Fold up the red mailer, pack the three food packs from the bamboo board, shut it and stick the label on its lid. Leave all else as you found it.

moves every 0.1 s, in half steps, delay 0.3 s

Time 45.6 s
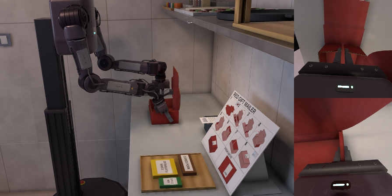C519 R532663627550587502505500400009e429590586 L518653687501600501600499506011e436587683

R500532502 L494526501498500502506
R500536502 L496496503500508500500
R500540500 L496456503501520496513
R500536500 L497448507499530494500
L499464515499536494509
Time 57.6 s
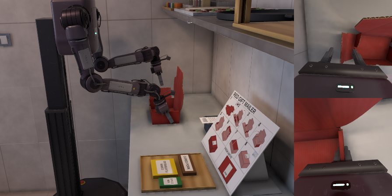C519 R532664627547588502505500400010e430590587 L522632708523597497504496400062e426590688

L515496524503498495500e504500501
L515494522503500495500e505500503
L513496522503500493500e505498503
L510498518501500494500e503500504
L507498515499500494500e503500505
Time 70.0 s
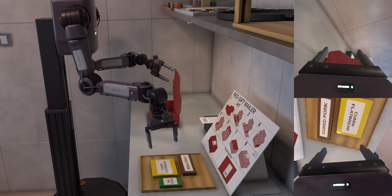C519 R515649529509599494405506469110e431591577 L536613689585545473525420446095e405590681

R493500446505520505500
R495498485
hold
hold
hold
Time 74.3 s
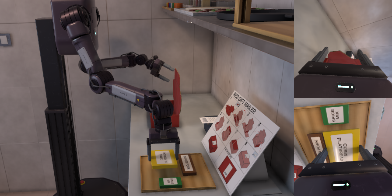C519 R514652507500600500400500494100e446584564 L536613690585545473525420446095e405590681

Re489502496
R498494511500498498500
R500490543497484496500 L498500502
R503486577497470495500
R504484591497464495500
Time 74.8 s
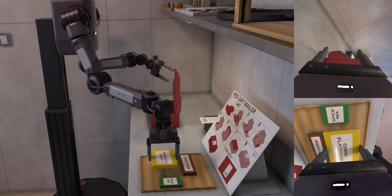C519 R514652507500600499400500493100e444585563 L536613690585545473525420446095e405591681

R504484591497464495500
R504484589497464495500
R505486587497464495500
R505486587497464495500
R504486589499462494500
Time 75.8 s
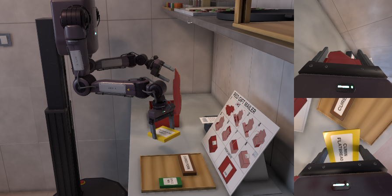C519 R517645553512599497425507434100e423592579 L536614690585545473525420446095e405591681

R504484589499464494500
R504486591499466494500
R504488593497468495500
R503490595495470497500
R503492597496472499500
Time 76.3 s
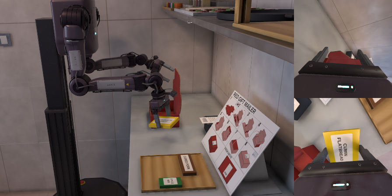C519 R519641580519598500455508411100e418592579 L536614690585545473525420446095e405591681

R502496600496472501500
R502498602496474501500
R501496604498476498500
R501496604498476498500
R502500600496476501500
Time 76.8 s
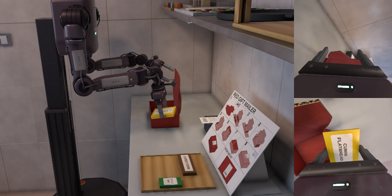C519 R520640608519598500482504402100e424591576 L536614690585545473525420446095e405591681

R502506589496478503500
R501522565500484508500
R502540540499490515500
R502554520500496518500
R502560508500500520500e536486536
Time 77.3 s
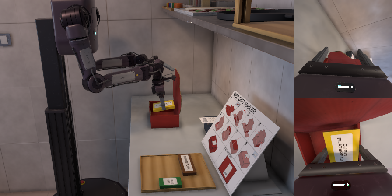C519 R521643633517599501502500400100e435590584 L536614690585545473525420446095e405591681

R498558502501500514500e533486524
R498550500502500508500
R498544498501500504500
R498538498500500502510
R500520498
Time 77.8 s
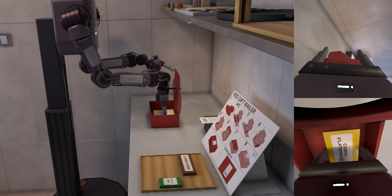C519 R521659636501600500504500400100e443586592 L536614690585545473525420446095e405590681

R500504498
hold
hold
hold
hold
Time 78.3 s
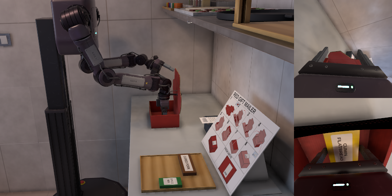C519 R522665636500600500504500400110e445585593 L536614690585545473525420446095e405590681

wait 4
R497500496
hold
hold
R500490498500500498500
R498454498500500490500
R495418495500502482500
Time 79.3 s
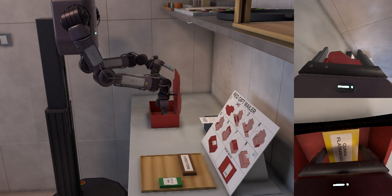C519 R521665636500600500504500400110e445585593 L536614690585545473525420446095e405590681

R493412483500506480500
R493426467500510482494
R496454442499518486500
R498476419498528490489
R499490402496534493500
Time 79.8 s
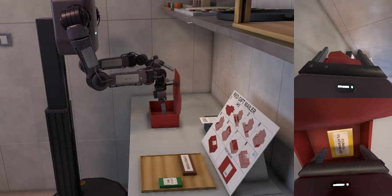C519 R521647632515599500500500400110e436589583 L536613690585544473525419446095e405590681

R497496396496536493486
R497498394498536492500
R497498396498536492495
R496498397496534493500
R497498396496534493495
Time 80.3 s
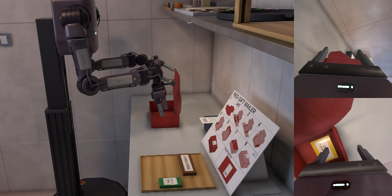C519 R521644606522597492469500405094e427591570 L536614690585545473525420446095e405590681

R500500398496536493500
R500500400497536495500
R502500400497536495500
R511502402497536495500
R518504407495536497500
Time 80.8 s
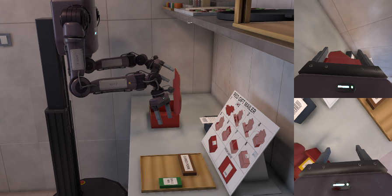C519 R521644578524595482439501421084e420590563 L536614690585545473525420446095e405590681

R523504410493536497497
R525506409494536499500
R527506409496536499500
R527506411495536497500
R525506409493536497500
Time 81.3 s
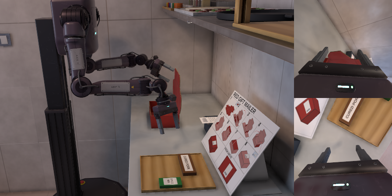C519 R526645551518594470415500447084e426589560 L536614690585545473525420446095e405590681

R525506409494536499500
R527504409496534499500
R527504411495534497500
R524504418495534497500e567468487
R513502453496520499500
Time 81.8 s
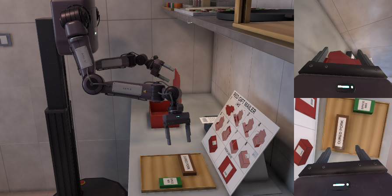C519 R534648525507592462402499479081e442584558 L536613690585545473525420446095e405590681

R501498485
hold
hold
hold
hold
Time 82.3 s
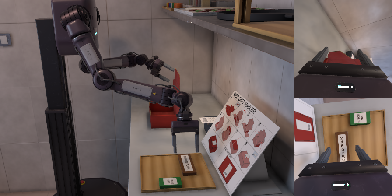C519 R538649513502591458400500496081e451580556 L536613689585545473525420446095e405591681

R501498504
R501498506
hold
hold
hold
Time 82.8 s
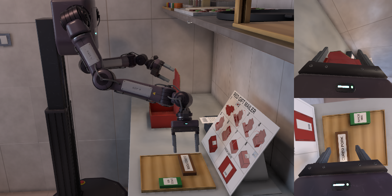C519 R538649514502591458400500495081e451580556 L536614690585545473525420446095e405591681

R498528500515502501500
R500558502527502501500
R503564505520500500500
R501552506510500500500
R496526503
hold
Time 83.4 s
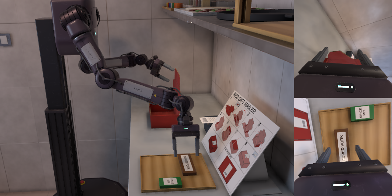C519 R538657514501595470400500496081e457577559 L536613690585545473525420446095e405591681

hold
R496496503500500498467
R498498502
hold
hold
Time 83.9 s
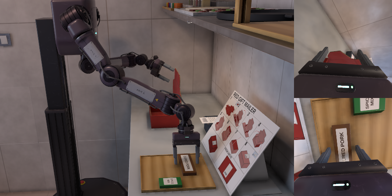C519 R539663514501596472400500496081e459576559 L536613690585545473525420446095e405591681

hold
hold
hold
hold
R496490501
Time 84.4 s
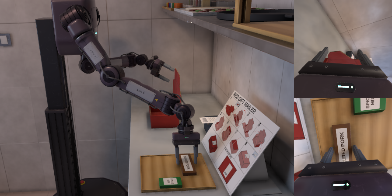C519 R539663514501596472400500496055e459576559 L536613690585545473525420446095e405591681

R496454501
R498422502500500500504
R496442503
R496478503
hold
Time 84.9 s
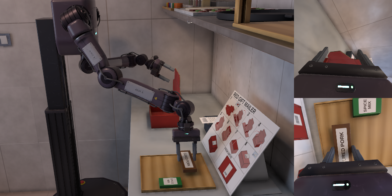C519 R539654514502596472400501496055e455579559 L536614690585545473525420446095e405591681

hold
hold
hold
hold
hold
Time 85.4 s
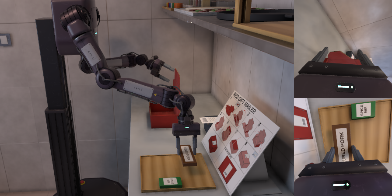C519 R539652514501596472400500496055e455579559 L536614690585545473525420446095e405591681

hold
R498496500
R496494501
hold
hold
hold
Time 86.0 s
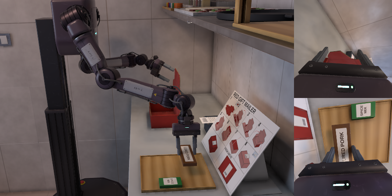C519 R539652514501596472400500496055e454579558 L536614690585545473525420446095e405591681

R498498502
Re499494484
Re493494475
Re495494476
Re500492480
Re504488479
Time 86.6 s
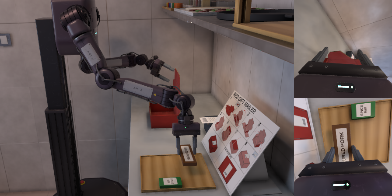C519 R539652514501596472400500496055e453579556 L536614690585545473525420446095e405591681

Re506486478
R497496505e504488481
R485490538501500494500e473514497
R472480575500500490500
R464478595500500488500
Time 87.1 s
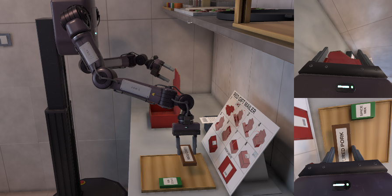C519 R539652514501596472400500496055e452577551 L536613690585545473525420446095e405591681

R464478597499500486500
R466480597502500487500
R470480594502500487500
R470480594500500488500
R468480594500500488500
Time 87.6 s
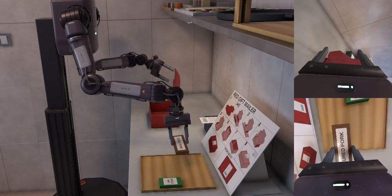C519 R531647536512595472401511496055e433586555 L536613690585545473525420446095e405591681

R468480592502500487500
R470482594502500487500
R477486597500500490500
R483490597501500494500
R491492598
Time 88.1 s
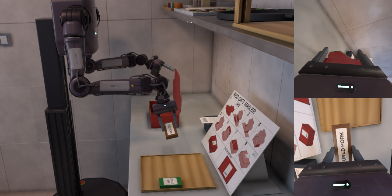C519 R523642562523593473403523496055e422587553 L536613690585545473525420446095e405591681

R495496599500500498500
R498496600
R498496600
R498496602
R498498600
